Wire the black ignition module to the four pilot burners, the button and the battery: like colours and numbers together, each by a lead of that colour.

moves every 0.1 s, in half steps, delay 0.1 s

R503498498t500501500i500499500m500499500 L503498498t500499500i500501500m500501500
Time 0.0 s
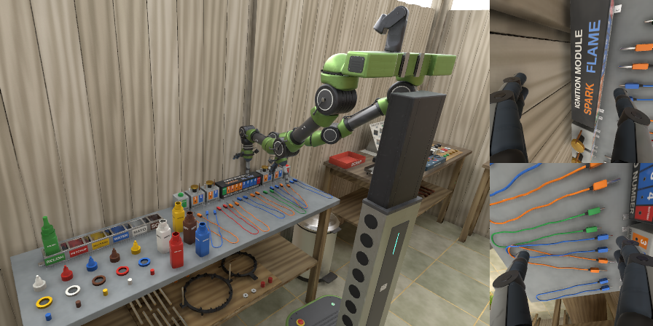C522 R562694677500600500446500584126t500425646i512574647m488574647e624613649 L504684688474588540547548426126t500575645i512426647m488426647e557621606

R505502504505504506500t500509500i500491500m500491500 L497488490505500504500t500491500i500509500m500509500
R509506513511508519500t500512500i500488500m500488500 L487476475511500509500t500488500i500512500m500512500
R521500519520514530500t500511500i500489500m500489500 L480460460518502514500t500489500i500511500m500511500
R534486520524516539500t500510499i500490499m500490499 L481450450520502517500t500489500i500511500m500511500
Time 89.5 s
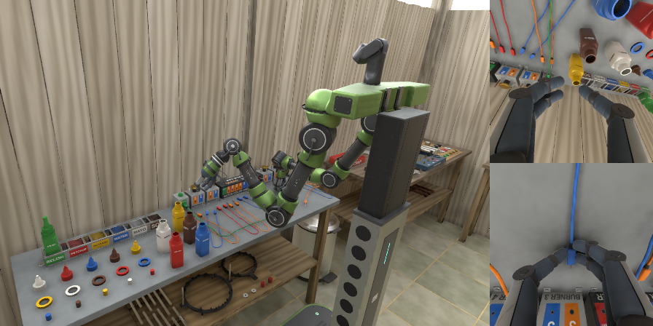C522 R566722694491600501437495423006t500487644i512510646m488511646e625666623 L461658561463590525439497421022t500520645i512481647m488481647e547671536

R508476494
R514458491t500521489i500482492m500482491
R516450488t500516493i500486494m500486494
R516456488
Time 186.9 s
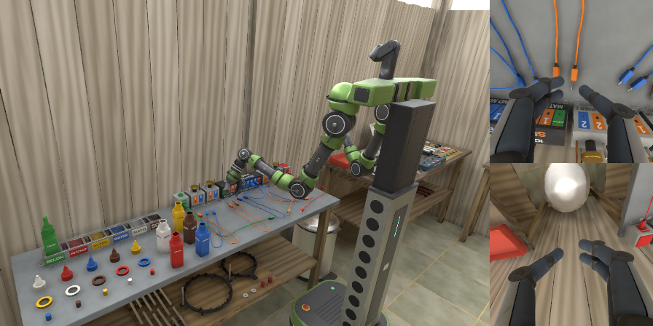C522 R664665760481593532414500449022t500479646i512519647m488519647e683671673 L494704636498599510421505439022t500520645i512481647m488481647e580669596

R583454521514510501500
R558466514510508500500
R538478507 L501498498
R519490502503502500500
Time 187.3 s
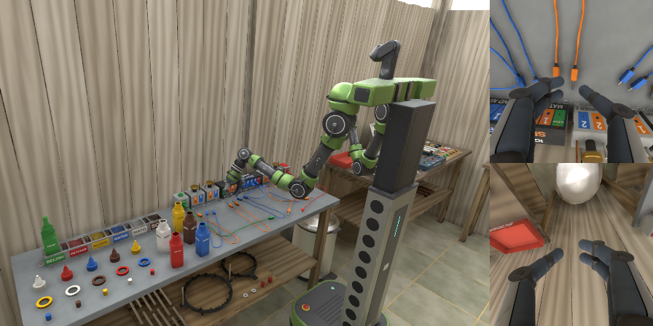C522 R676658764481590540412502453022t500479646i512519647m488519647e686670675 L494704636498599510421505439022t500520645i512481647m488481647e580669596

hold
R503498500
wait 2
L500516497
L500534497
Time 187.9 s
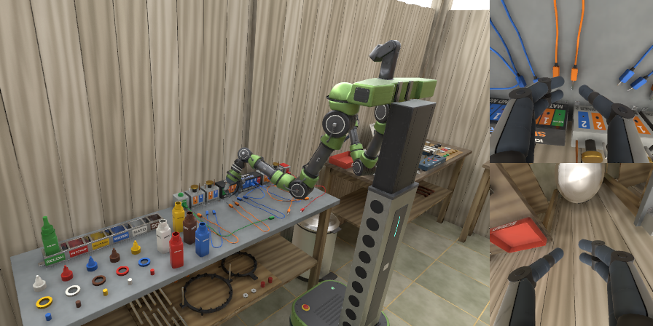C522 R676658764482590540412503453022t500479646i512519647m488519647e686670676 L494704636498599510421505439022t500520645i512481647m488481647e580669596

L498552496
L498560496
L498560496
L500554497500500500500
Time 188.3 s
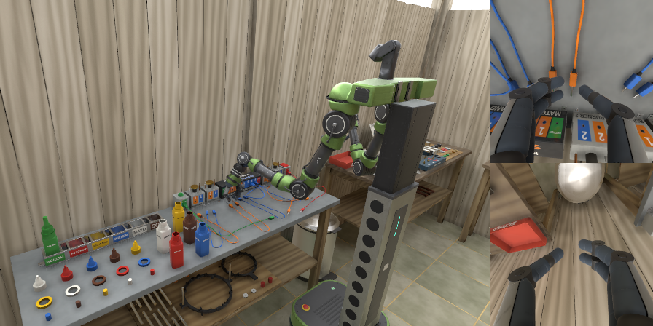C522 R676658764482590540412503453022t500479646i512519647m488519647e686670676 L494713636498600510421505439022t500520645i512481647m488481647e581670595

L501544498
L501534498
L501522498
hold
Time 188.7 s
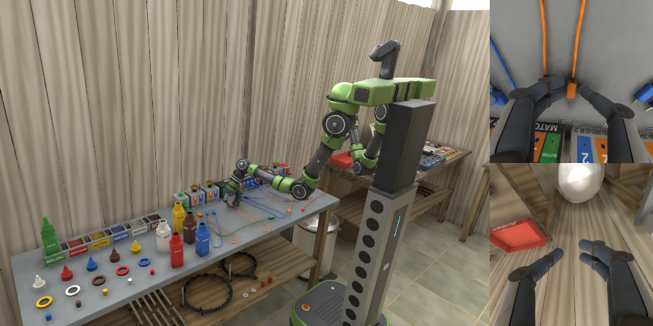C522 R676658764482590540412503453022t500479646i512519647m488519647e686670676 L493721636499600510421505439022t500520645i512481647m488481647e581670595

hold
hold
hold
Lt500496501i500505500m500505500
hold
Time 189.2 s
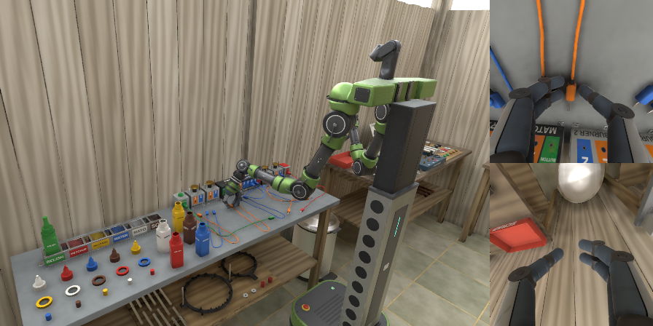C522 R676658764482590540412503453022t500479646i512519647m488519647e686670676 L493721635498600509421504439020t500519645i512482647m488482647e581670595

Li500505500m500505500
Lt500495500i500505500m500505500
Lt500494500i500505500m500505500
Lt500494500i500505500m500505500
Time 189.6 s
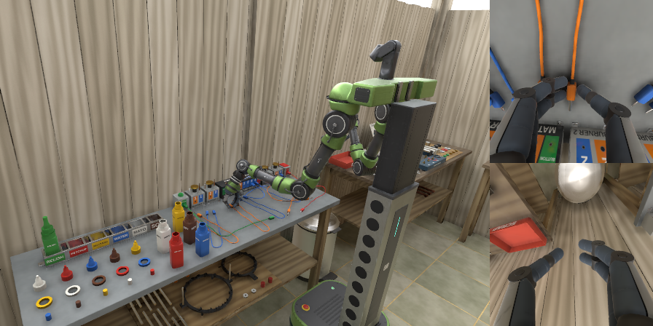C522 R676658764482590540412503453022t500479646i512519647m488519647e686670676 L493721635498600509421504439011t500515646i512487647m488487647e581670595

Lt500494497i500504498m500504498
Lt500484492i500511494m500511494
Lt500475486i500518490m500518490
Lt500474486i500520490m500520490
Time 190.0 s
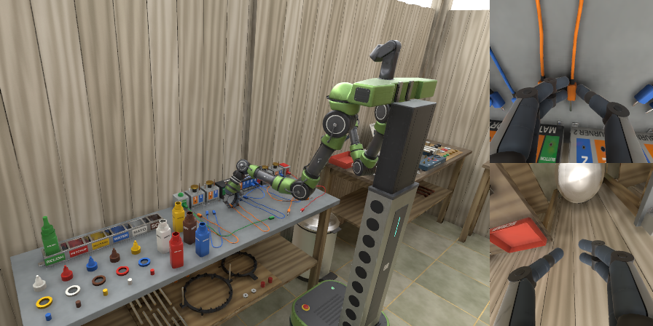C522 R676658764482590540412503453022t500479646i512519647m488519647e686670676 L493721635498600509421504439008t500513645i512488646m488488646e581670595

L505494497
L507482495t500476487
L509466489t500478489i500517492m500518492
L511452486t500483492i500513494m500514494
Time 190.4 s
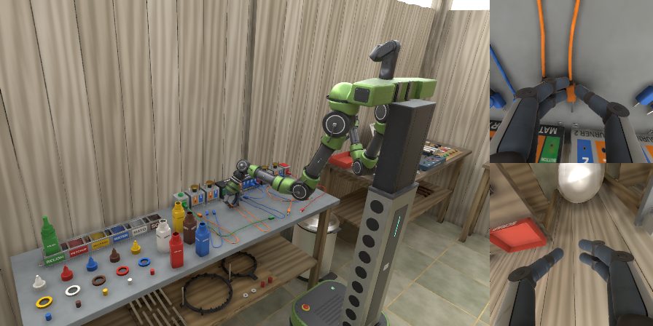C522 R676658764482590540412503453022t500479646i512519647m488519647e686670676 L494720635498600510421505439006t500512644i512489646m488489646e582670594

L513452484
L511460486
L508472491
hold
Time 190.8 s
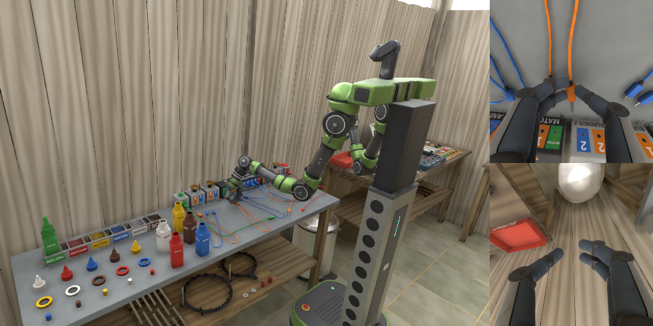C522 R676658764482590540412503453022t500479646i512519647m488519647e686670676 L496713633498600510421505439006t500512644i512489646m488488646e583671593

hold
hold
hold
hold
L490484497
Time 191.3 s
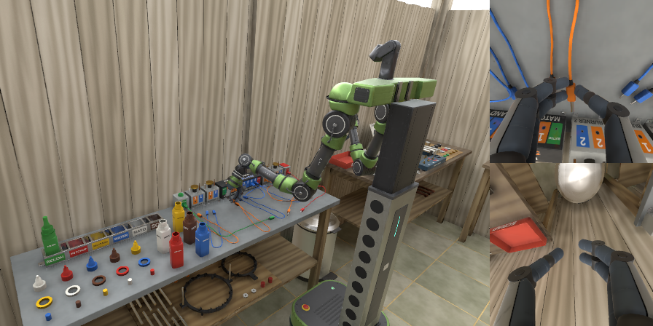C522 R676658764482590540412503453022t500479646i512519647m488519647e686670676 L496712633498600510421505439006t500512644i512489646m488488646e583670593

L478472495501502498500
L451464494503506497500
L429468492505510494500
L411482489509514492500
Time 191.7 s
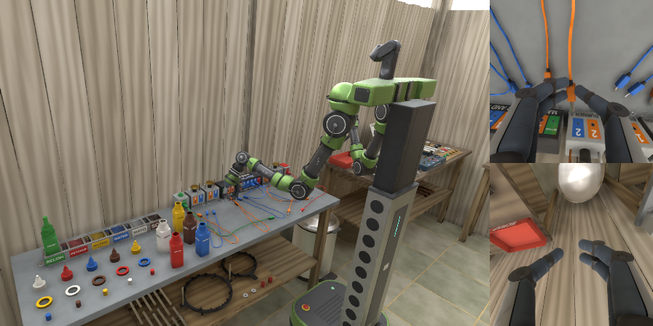C522 R676658764482590540412503453022t500479646i512519647m488519647e686670676 L489707632501599511419507441006t500512644i512489646m488488646e577668595

L405498490510516490500
L422520498508514493500t500482491i500515494m500515494
L445534507505510497500t500480490i500517493m500517493
L471538513t500477488i500519492m500519492
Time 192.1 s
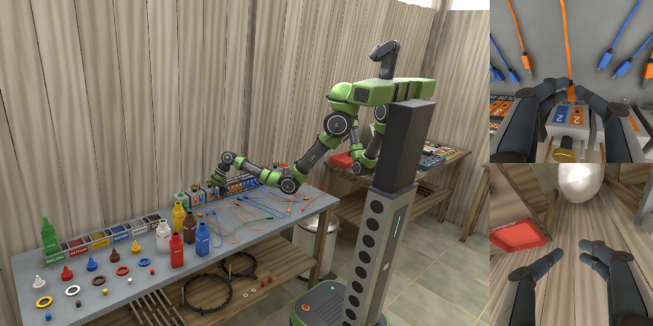C522 R676658764482590540412503453022t500479646i512519647m488519647e686670676 L474709632507599515415514449006t500512644i512489646m488488646e564662598

L487532513t500476487i500520491m500520491
L497518507t500478489i500518492m500518492
L500508503t500484492i500514494m500514494
hold
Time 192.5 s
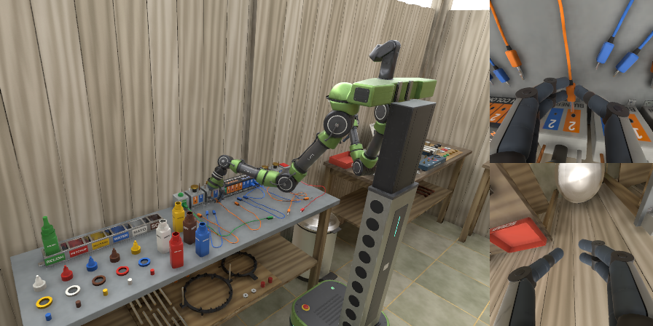C522 R676658764482590540412503453022t500479646i512519647m488519647e686670676 L472713633507599516415514450006t500512644i512489646m488488646e563661598

hold
hold
L494498508498500499500
L487498516
L482498522
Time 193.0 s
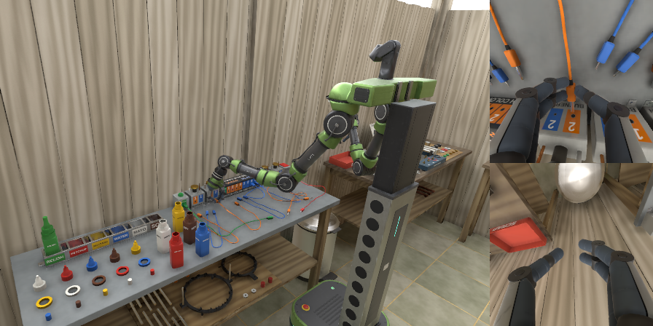C522 R676658764482590540412503453022t500479646i512519647m488519647e686670676 L471714635507599515415514449006t500512644i512489646m488488646e561660599

L484498520
L490498512
hold
L500498500
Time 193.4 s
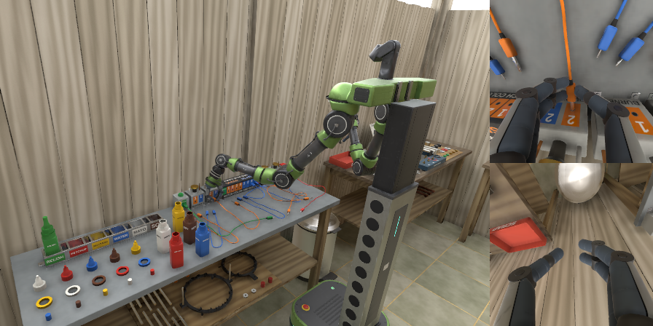C522 R676658764482590540412503453022t500479646i512519647m488519647e686670676 L469714637508599515415514449006t500512644i512489646m488488646e558658601

hold
hold
L494500508
L487500516
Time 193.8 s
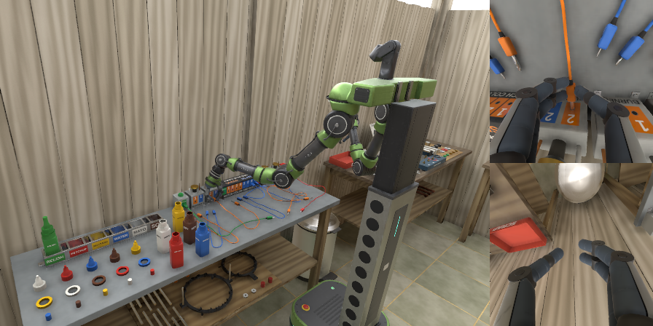C522 R676658764482590540412503453022t500479646i512519647m488519647e686670675 L469714637507599515415514449006t500512644i512489646m488488646e558658602

L481498523t500482491m500515493
L476496530t500480490i500517492m500517492
L476500530t500478488i500519491m500520491
L475498531t500477488i500521491
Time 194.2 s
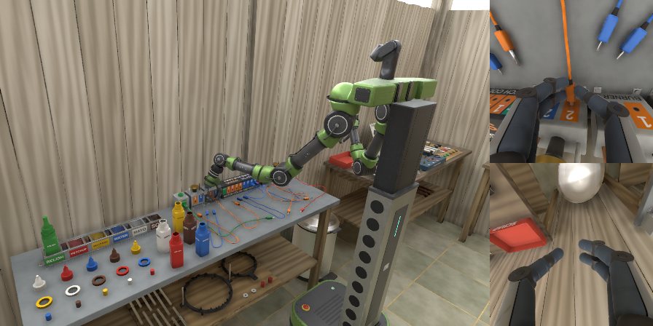C522 R676658764482590540412503453022t500479646i512519647m488519647e686670676 L467714639508599514415514449006t500511643i512488646m488487646e555655604

L477498528500500503500t500478488i500521490m500521490
L487498516
L498498506
L505498497
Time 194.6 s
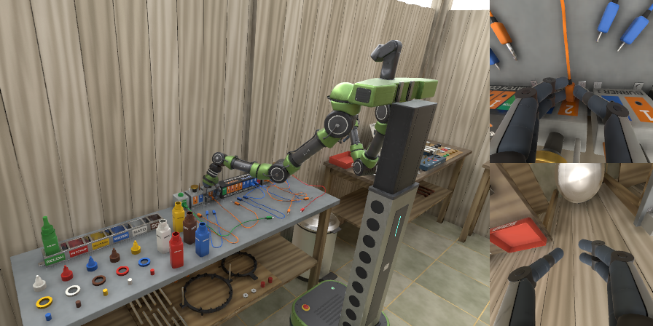C522 R676658764482590540412503453022t500479646i512519647m488519647e686670676 L465714641508599513415514450006t500510643i512487646m488487646e553653605

L507500495
L505500497
hold
hold
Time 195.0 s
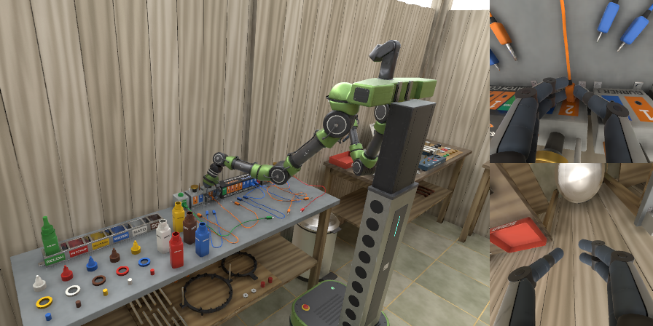C522 R676658764482590540411503454022t500479646i512519647m488519647e686670676 L466714641507599514415513450006t500510643i512488646m488487646e555655604

hold
hold
Lt500485493i500514494m500515494
Lt500499499i500502498m500503498
Lt500508502i500494500m500495500
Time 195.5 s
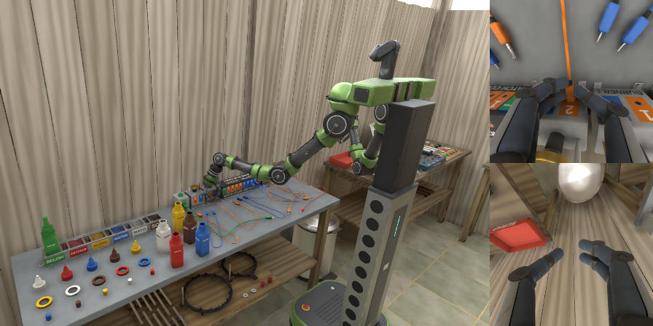C522 R676658764482590540412503454022t500479646i512519647m488519647e686670676 L466714641507599514415513449006t500511643i512488646m488487646e555655604

Lt500509502i500493500m500493500
Lt500509502i500492501m500493500
Lt500504501i500496501m500497501
Li500499500m500499500
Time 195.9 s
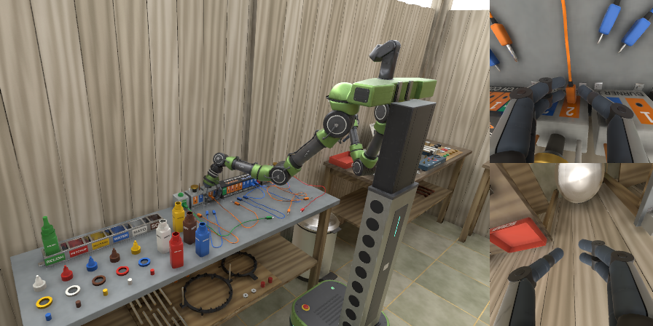C522 R676658764482590540412503453022t500479646i512519647m488519647e686670675 L466714641507599514415514449022t500520645i512481646m488481646e555655604

L501494498t500499500
L503478493i500501500
L509458486500498500500
L532448490500492500500
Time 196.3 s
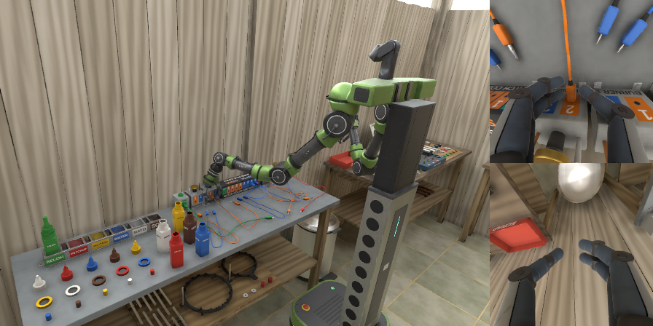C522 R676658764482590540412503453022t500479646i512519647m488519647e686670675 L466711640507599514415514449022t500520646i512481646m488481646e555655603

L558450501499486502500
L591466525497476503500
L608482544496470505500
L620494559495464506500
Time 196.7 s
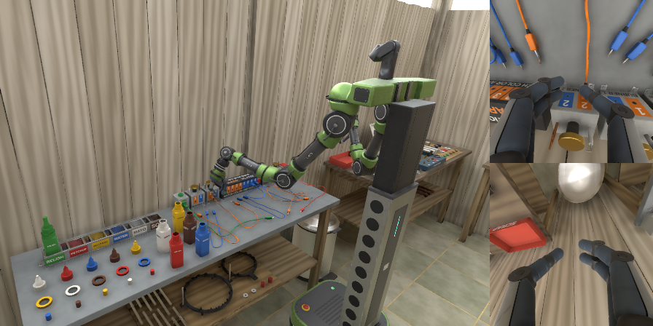C522 R676658764482590540412503454022t500479646i512519647m488519647e686670675 L482704645503599514423511437022t500520646i512481647m488481646e565661603

L622500563493464505500
L613500558493466505500
L599500549495470503500
L574500536496476502500
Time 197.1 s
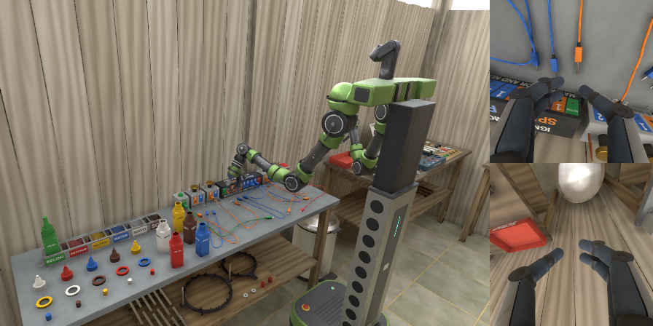C522 R676658764482590540412503454022t500479646i512519647m488519647e686670676 L499704654497599510436506424022t500520646i512481647m488481646e576665606

L551500523497484500500
L527500511
hold
hold
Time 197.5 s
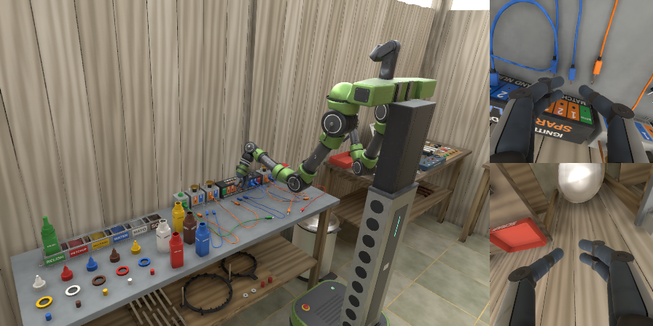C522 R676658764482590540412503453022t500479646i512519647m488519647e686670676 L505704657496600509441505419022t500520646i512481647m488481646e579666607

hold
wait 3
L498498499
hold
hold
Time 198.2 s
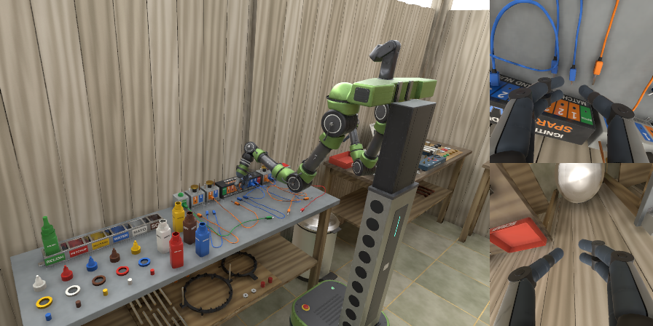C522 R676658764482590540412503453022t500479646i512519647m488519647e686670676 L505704657496600509441505419022t500520646i512481647m488481646e578666607

hold
L501514498
L501532498
L503552497
L501560498501500498500
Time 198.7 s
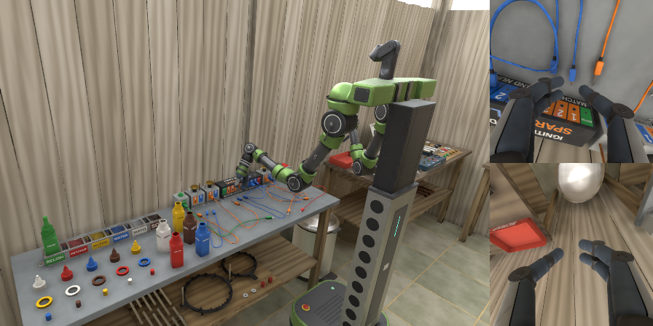C522 R676658764482590540412503453022t500479646i512519647m488519647e686670676 L505708657496600509441505419022t500520646i512481647m488481646e579666606

L501558498
L500552497
L501544498
L503536497
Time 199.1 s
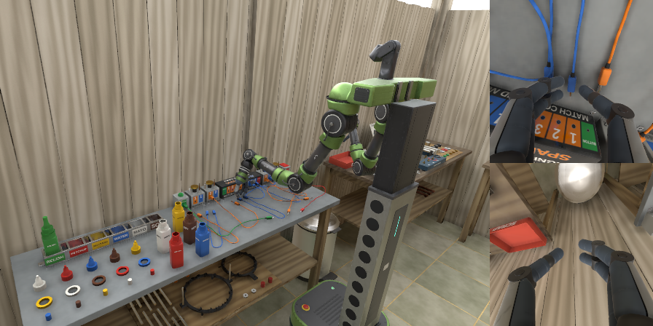C522 R676658764482590540412503453022t500479646i512519647m488519647e686670676 L505718657497600509441506419022t500520646i512481647m488481646e579666606

L501522498
hold
hold
hold
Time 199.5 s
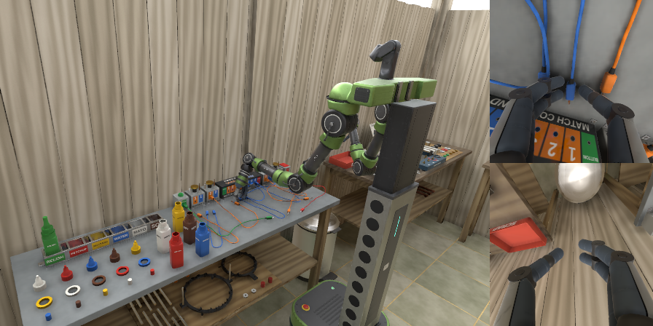C522 R676658764482590540412503453022t500479646i512519647m488519647e686670675 L505721657497600509441505419021t500519645i512481647m488481646e579666606

hold
Lt500498500i500503500m500503500
Lt500496500i500505500m500504500
Lm500504500
Lt500496500i500505500m500504500
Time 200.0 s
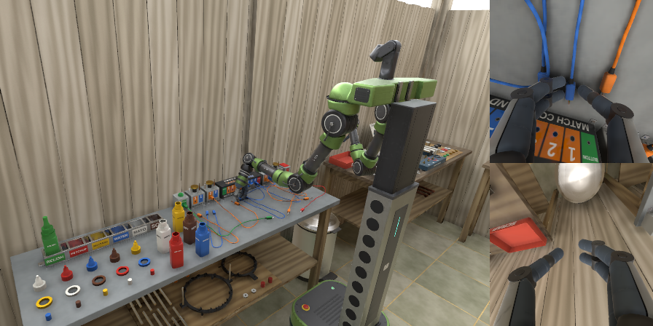C522 R676658764482590540412503453022t500479646i512519647m488519647e686670676 L505721657497600509441505419016t500517645i512485647m488484646e579666606

Lt500496500i500505500m500504500
Li500505500m500504500
Lt500501500i500501500m500505500
Lt500492497i500507497m500506498
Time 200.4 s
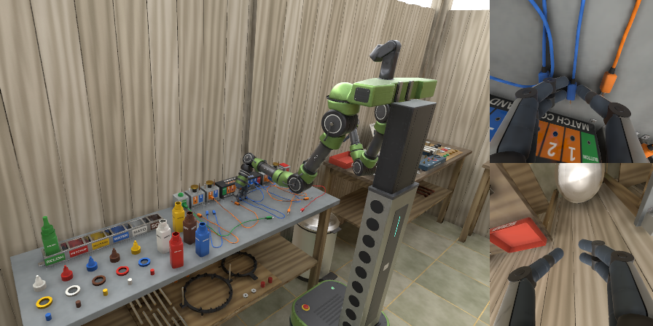C522 R676658764482590540412503453022t500479646i512519647m488519647e686670676 L505721657497600509441505419011t500516645i512487647m488487647e579666606

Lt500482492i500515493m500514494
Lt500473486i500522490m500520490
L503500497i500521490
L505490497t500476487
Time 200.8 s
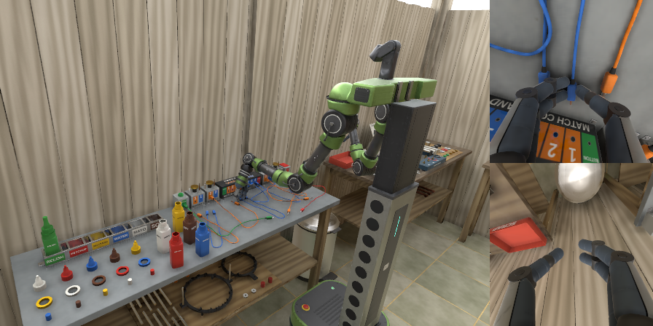C522 R676658764482590540412503453022t500479646i512519647m488519647e686670676 L505722657497600509441506419007t500513644i512489646m488489646e579666606

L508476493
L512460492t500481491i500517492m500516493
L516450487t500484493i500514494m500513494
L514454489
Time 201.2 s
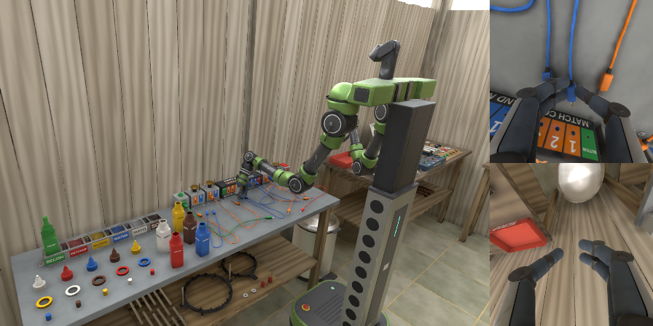C522 R676658764482590540412503453022t500479646i512519647m488519647e686670676 L507715655497600509441506419006t500512643i512489646m488489646e581667604

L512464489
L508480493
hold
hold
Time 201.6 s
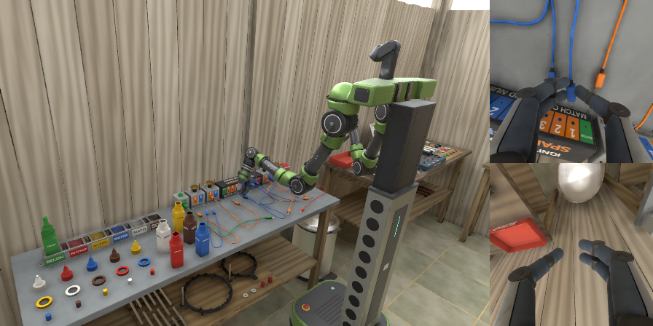C522 R676658764482590540412503453022t500479646i512519647m488519647e686670676 L508712655497600509441506419006t500512644i512489646m488488646e582668604

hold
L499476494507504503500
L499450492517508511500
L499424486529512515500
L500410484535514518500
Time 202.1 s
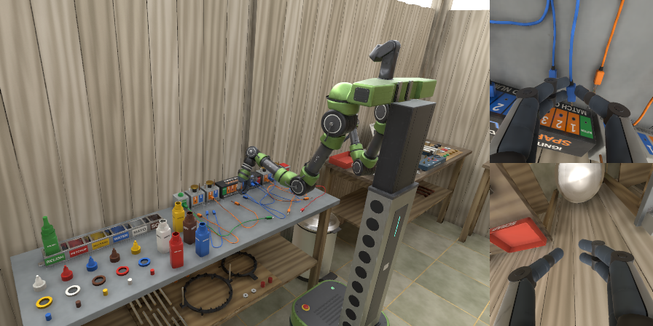C522 R676658764482590540412503453022t500479646i512519647m488519647e686670676 L508707654494599515439508421006t500512644i512489646m488488646e584669600

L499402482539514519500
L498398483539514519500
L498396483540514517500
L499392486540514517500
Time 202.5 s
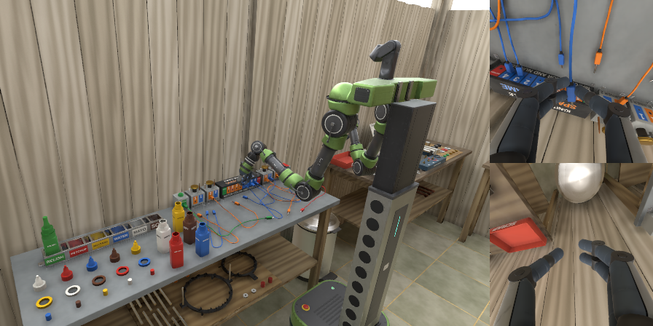C522 R676658764482590540412503453022t500479646i512519647m488519647e686670676 L507689652485591538431518430006t500512644i512489646m488488646e589672593

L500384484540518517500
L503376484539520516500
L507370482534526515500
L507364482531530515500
